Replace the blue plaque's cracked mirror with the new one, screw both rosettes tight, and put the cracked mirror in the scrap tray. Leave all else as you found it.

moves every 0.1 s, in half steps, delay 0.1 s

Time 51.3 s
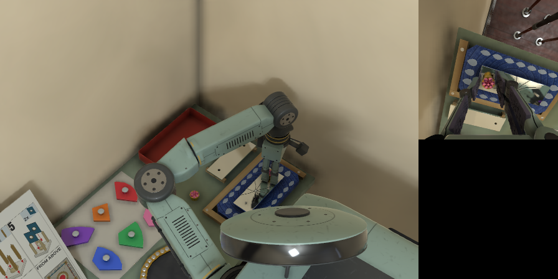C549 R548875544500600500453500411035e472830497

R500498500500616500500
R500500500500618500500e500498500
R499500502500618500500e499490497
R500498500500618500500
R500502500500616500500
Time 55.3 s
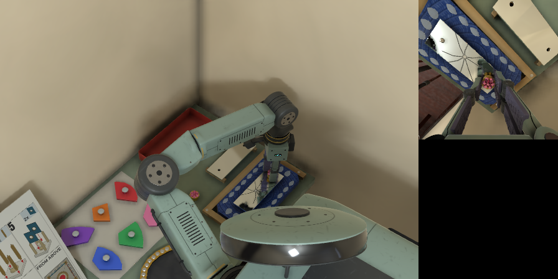C549 R547875544500600500494500600025e474815492

R500500500500552500500
R500500500500590500500
R500500500500612500500
R500500500500616500500
R500500500500616500500e497536512
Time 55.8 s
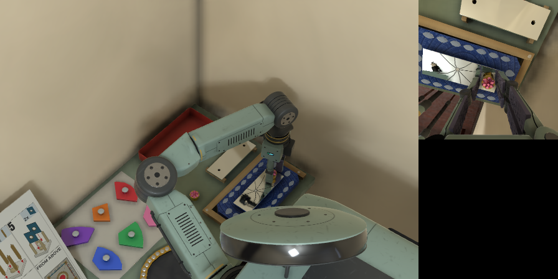C549 R547874544500600500548500588035e473820494

R500500500500616500500
R500500500500618500500
R502500501500614500500
R500500500500616500500
R500502500500618500500e499506502
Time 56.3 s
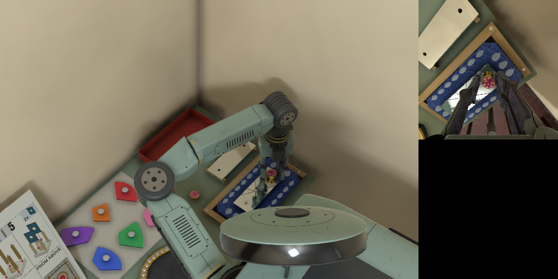C549 R547874544500600500600500504035e472828496

R500502500500618500500
R500500500500616500500
R500500500500618500500e500500500
R499500502500614500500e499486494
R500498500500614500500
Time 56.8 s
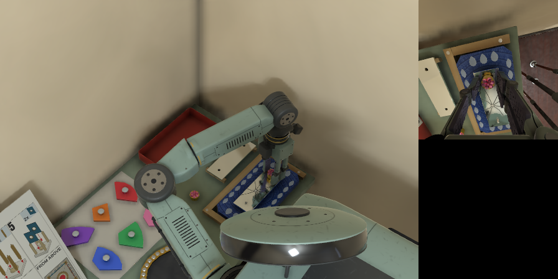C549 R547875544500600500553500415035e472830497

R500500500500616500500e499508502
R500500500500616500500e499492497
R500500500500618500500
R500500500500618500500e500502500
R500502500500618500500e499492497
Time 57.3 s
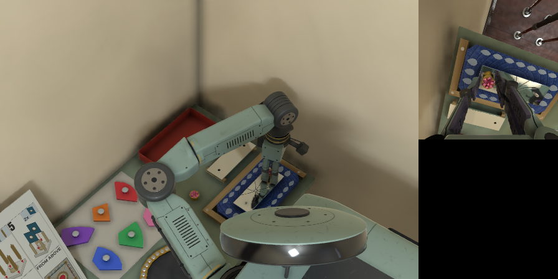C549 R547874544500600500455500411035e472829497

R500500500500618500500
R500498500500618500500
R500500500500618500500e500498500
R500502500500616500500
R500498500500618500500e502502501
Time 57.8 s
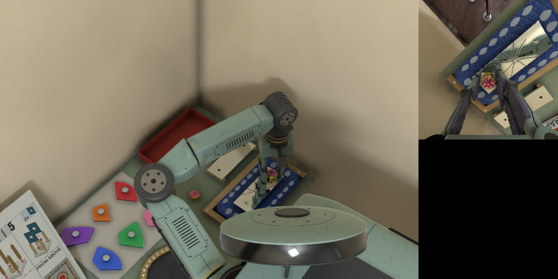C549 R547875544500600500400500494035e472830497

R500502500500610500482
R500500500500568500500
R500500500500514500500
R500500500500452500500
R500500500500408500500
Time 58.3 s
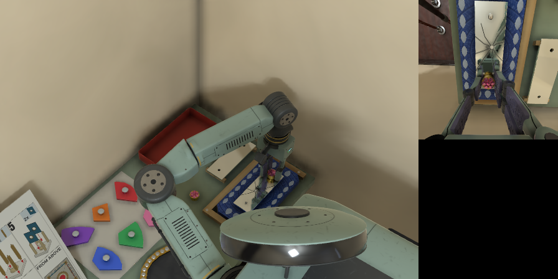C549 R547875544500600500420500560026e472831497

R500500500500388500500
R500500500500382500500
R500500500500380500500
R500500500500384500500
R500500500500382500500
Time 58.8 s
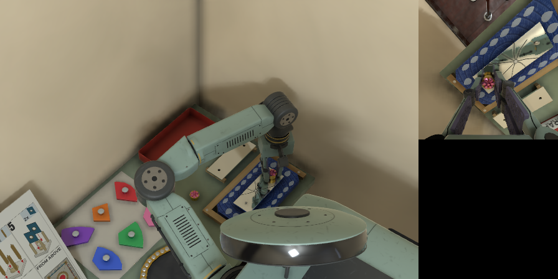C549 R547874544500600500404500472025e472825495

R500500500500382500500
R500500500500386500500e503476492
R500500500500384500500e500498500
R500500500500384500500
R500500500500382500500e500500500
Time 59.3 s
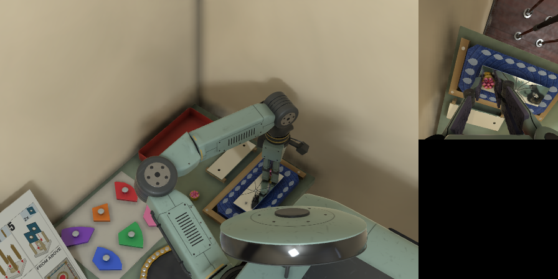C549 R547874544500600500476500403025e473819493

R500500500500384500500e500500500
R500500500500384500500e498500499
R500500500500384500500e499506502
R500500500500386500500
R500500500500384500500e497506501
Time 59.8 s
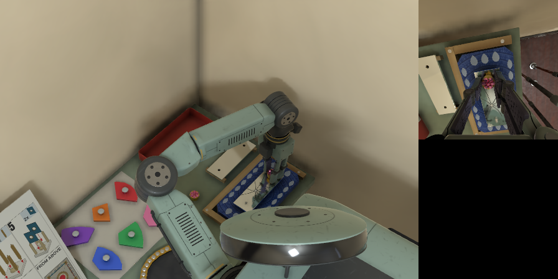C549 R547874544500600500572500430025e473819493

R500500500500382500500e497504501
R500500500500382500500e498498499
R500500500500380500500e498500499
R500500500500384500500
R500500500500382500500e499506502
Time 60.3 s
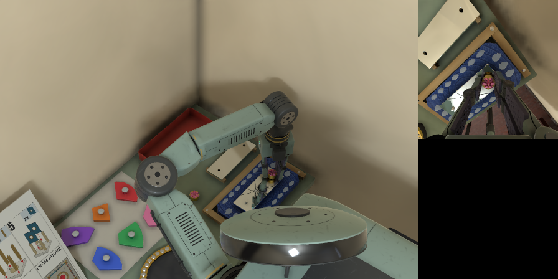C549 R547874544500600500597500526025e473819493

R500500500502382501500e500500500
R500500500500384500500e501496498
R502500501500384500500e500502500
R500500500500392500500
R500500500500430500500
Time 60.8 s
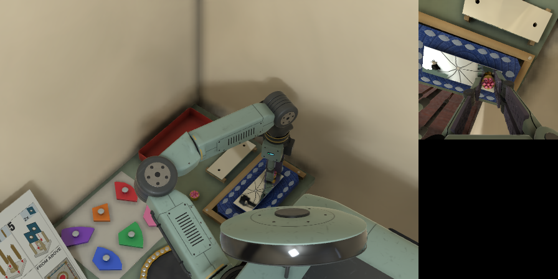C549 R547874544500600500525500597025e473819493

R500500500500472500500e500498500
hold
hold
R500500500500504500510
R500500500500516500500
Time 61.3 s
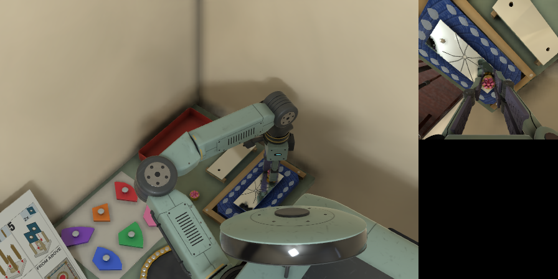C549 R547874544500600500494500600025e473818493

R500500500500552500500
R500500500500590500500
R500500500500612500500
R500500500500616500500
R500500500500618500500
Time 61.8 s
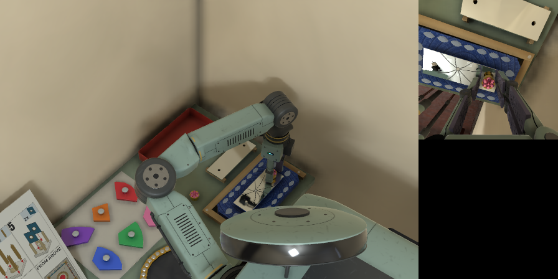C549 R547874544500600500547500588035e473822494

R500500500500616500500e499534512
R502500501500618500500
R500502500500616500500
R500500500500616500500e499494497
R500500500500616500500
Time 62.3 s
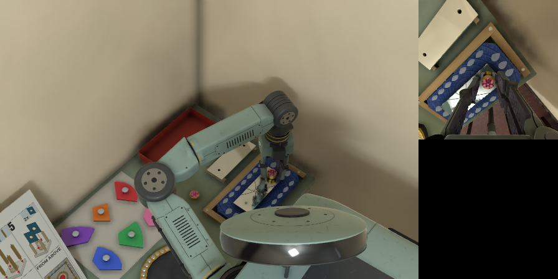C549 R547874544500600500600500503035e472830497

R500498500502614501500
R500502500500616500500e498498499
R500502500500618500500
R500500500500614500500
R500500500500616500500e499494497
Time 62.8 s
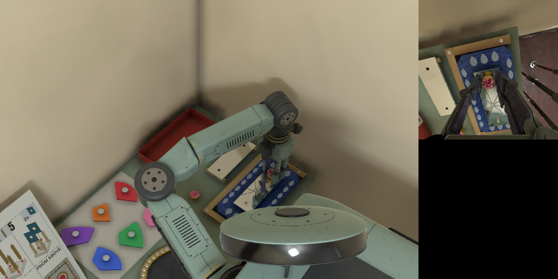C549 R547874544500600500554500416035e472829497

R500500500500616500500
R500498500500618500500
R500500500498616499500e500500500
R499500502500616500500e499490497
R500498500500616500500
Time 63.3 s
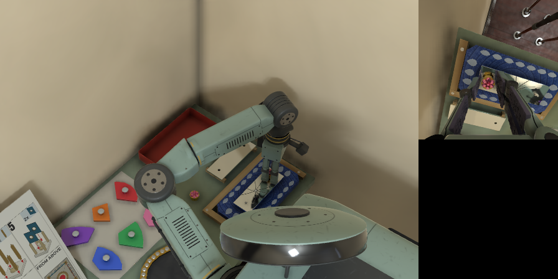C549 R547874544500600500454500411035e472830497

R501502498500618500500e501508503
R500502500500618500500e499494497
R500498500500616500500
R500498500500618500500
R500502500500618500500
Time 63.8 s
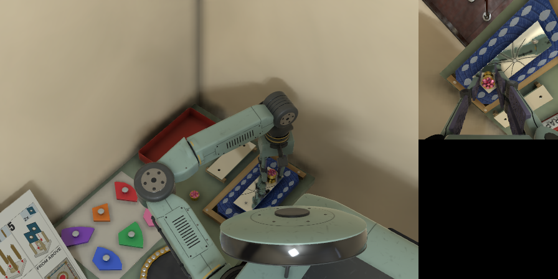C549 R547874544500600500400500494035e472829497

R500502500500608500482
R500500500500568500500
R500500500500512500500
R500500500500454500500e499456487
R500500500500408500500
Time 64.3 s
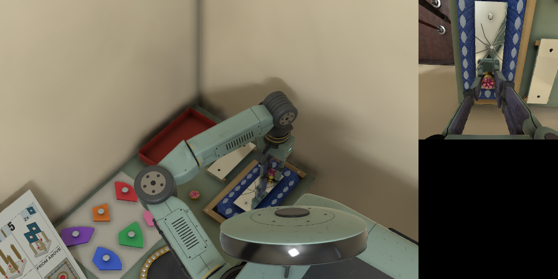C549 R547874544500600500420500559026e472834498

R500500500500386500500e501448484
R500500500500382500500
R500500500500382500500e503480495
R500500500500384500500
R500500500500384500500
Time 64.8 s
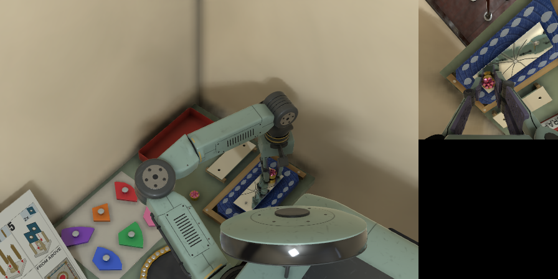C549 R547874544500600500404500471025e472823495

R500500500500382500500
R500500500500384500500e503484495
R500500500500384500500e500502500
R500500500500384500500e499506502
R501500498500382500500e500500500
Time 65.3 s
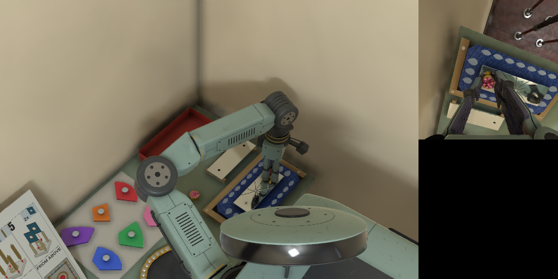C549 R547874545500600500476500403025e473819493

R501500498500382500500e499506502
R500500500500382500500
R500500500500384500500e498500499
R500500500500382500500e497502501
R500500500500384500500e498500499
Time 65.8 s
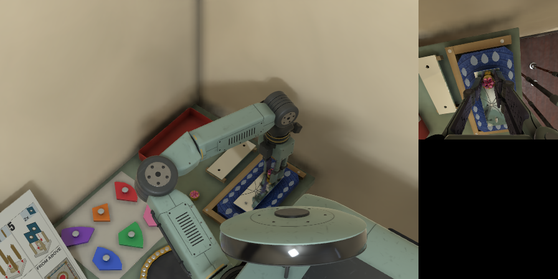C549 R547874544500600500572500431025e473818493

R500500500500382500500e497504501
R500500500500382500500
R500500500500382500500e499506502
R500500500500384500500e500502500
R500500500500382500500e499496497
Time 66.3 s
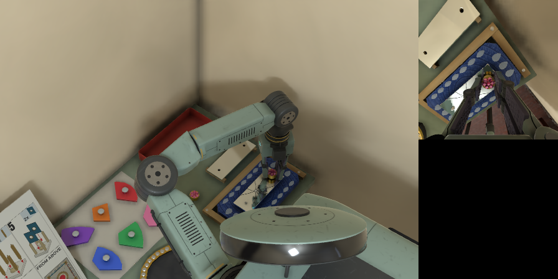C549 R547874544500600500596500526025e473818493

R500498500500386500500e500500500
R500496500502384501500
R499494502500384500500e500498500
R500492500500392500500e499504502
R500492500500428500500e499504502
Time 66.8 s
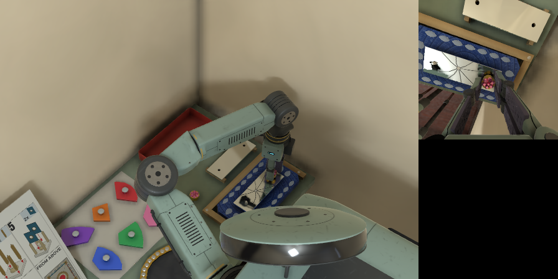C549 R547873544500600500526500597025e473817493

R500494500
R500494500500496500500
hold
R500500500
hold
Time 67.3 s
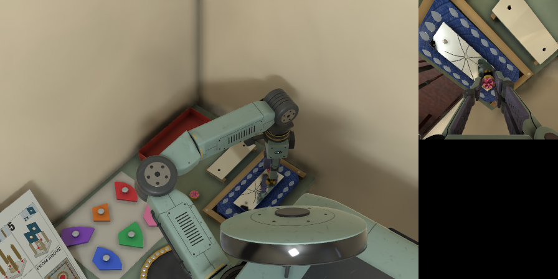C549 R547872544500600500494500600025e473818493

hold
R493488500500504500500
R479476498500512500500
R447474496500528500500
R417482495500544500500
R396492494500554500500
R393498492499556502500
